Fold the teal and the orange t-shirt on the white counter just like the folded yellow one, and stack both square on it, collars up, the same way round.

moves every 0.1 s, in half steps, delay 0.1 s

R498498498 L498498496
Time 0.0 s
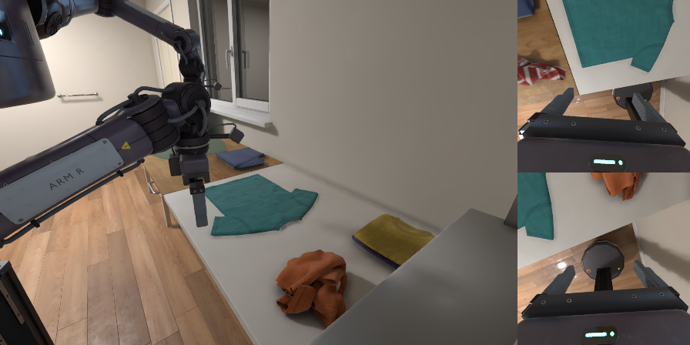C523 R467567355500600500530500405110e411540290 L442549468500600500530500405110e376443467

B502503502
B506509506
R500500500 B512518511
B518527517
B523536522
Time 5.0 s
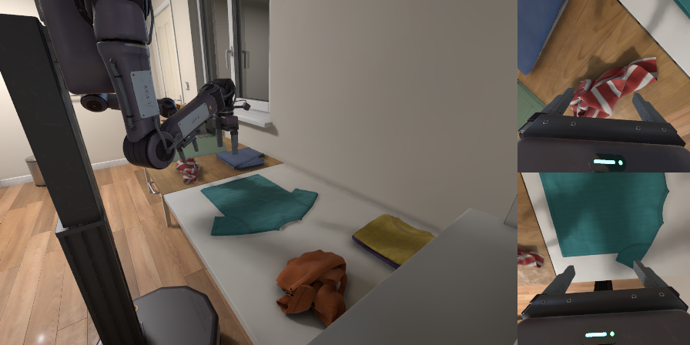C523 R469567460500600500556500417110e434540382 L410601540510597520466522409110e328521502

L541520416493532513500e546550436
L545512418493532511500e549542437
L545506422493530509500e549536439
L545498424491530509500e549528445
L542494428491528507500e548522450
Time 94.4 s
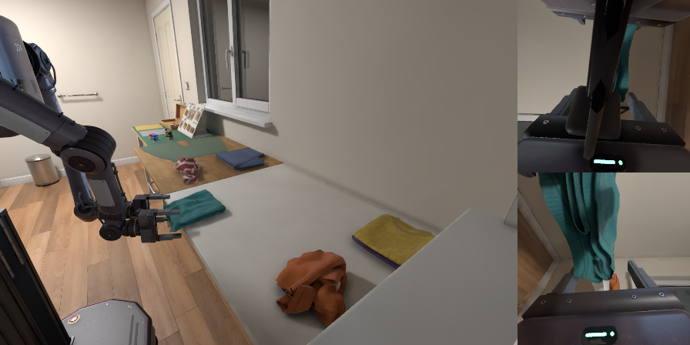C523 R427625425598509520508400505088e397541382 L408625454598508521493600495088e309561471

L500498498500500500496
R498500500500500500496
L500498498500500500496
R498498498500500500496
L498500500500500500496
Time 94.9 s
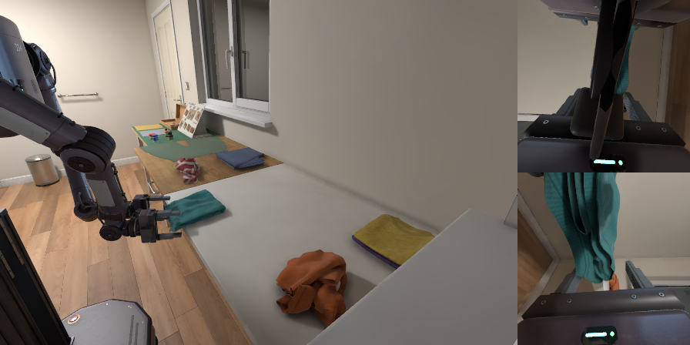C523 R428625425598508520507400505080e397541382 L408625454598508520493600495076e308561471

R500498498502500500496
L498498498502500500496
R498498498500500500496
L500498498500500500496
R500500498500500500496
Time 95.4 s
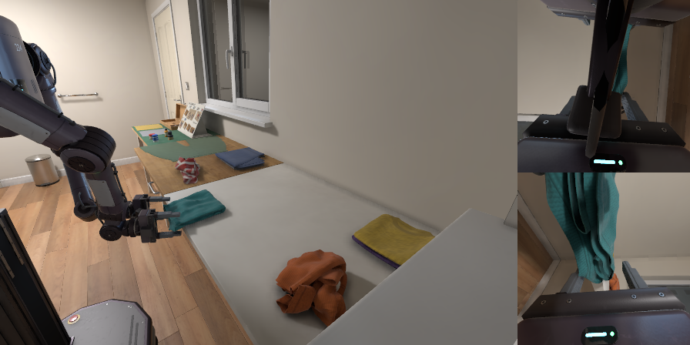C523 R427625425598508520507400505068e397541382 L408625454598508520493600496069e308561471

L500498500500500500496
R498498498500500500496
L498500498500500500496
R500498498500500500496
L498498498500500500496
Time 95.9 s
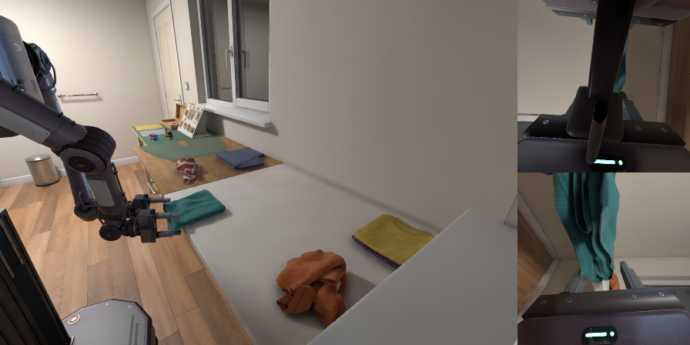C523 R427625425598508520507400505060e397541382 L408625454598508520493600495057e308561472

R498500498500500500496
L500498498500500500496
R498498500500500500496
L500498498500500500496
R500498498500500500496
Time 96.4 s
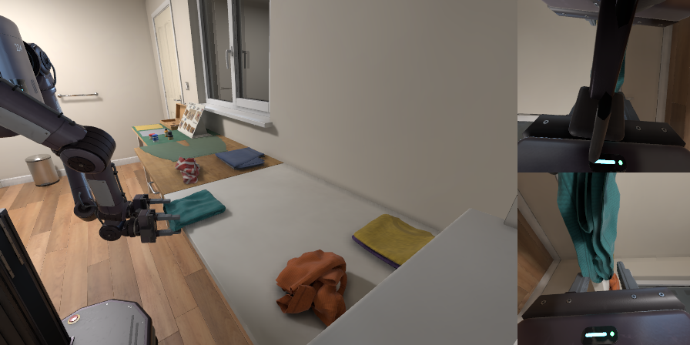C523 R427625425598508520507400505048e397541382 L408625454598508520493600495049e308561472

L498500500500500500496
R500500498500500500496
L498498498500500500496
R498498498502500500496
L498500498502500500496
